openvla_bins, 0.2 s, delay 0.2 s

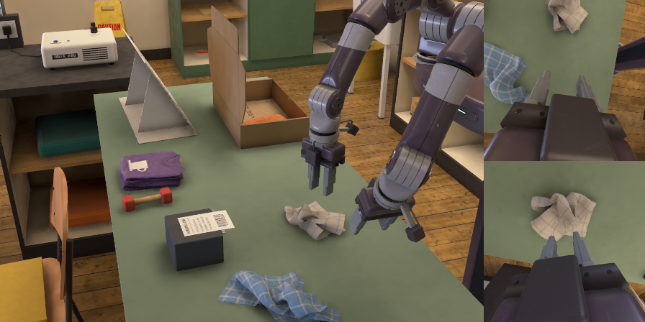R 192 62 1425, 1 88 47, -69 -33 64, 34. L 260 128 1194, -12 53 84, 97 -12 22, 53. Base. Camera 815, -1 -89 -47

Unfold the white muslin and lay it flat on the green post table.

127 125 126 128 105 116 92 131 128 126 128 128 128 136 128 128 128
